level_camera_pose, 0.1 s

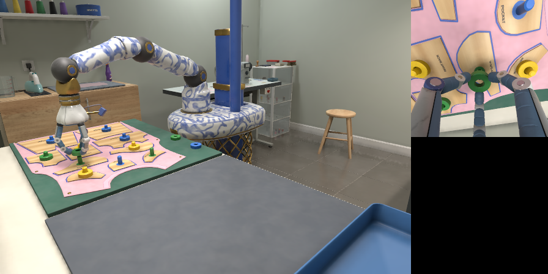R -424 316 857, -2 100 0, -7 0 -100, 35, tips 0 -26 146, 22 13 146, -22 13 146. Base. Camera 386, -1 32 95, 100 3 0
R394579464498600500493500400035t500500500i500500500m500500500 B500500500

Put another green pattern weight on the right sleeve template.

R394580465498600500493500400020t500512496i485492493m515491493
